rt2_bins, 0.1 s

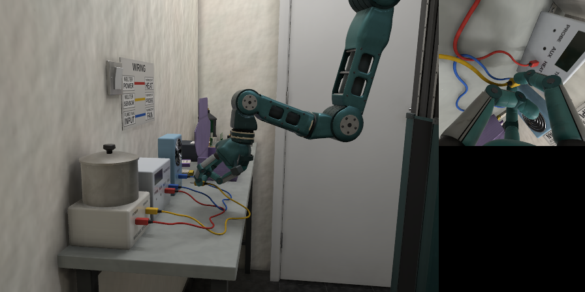R 504 84 871, 68 -11 -72, 69 -23 68, 21, tips 0 29 104, 11 6 148, -13 7 150. Base. Camera 363 1014 1130, 10 -98 -17, -99 -11 1

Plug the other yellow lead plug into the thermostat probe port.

0 136 140 129 127 127 137 244 128 128 128 128 128 128 128 128 128 128 128 128
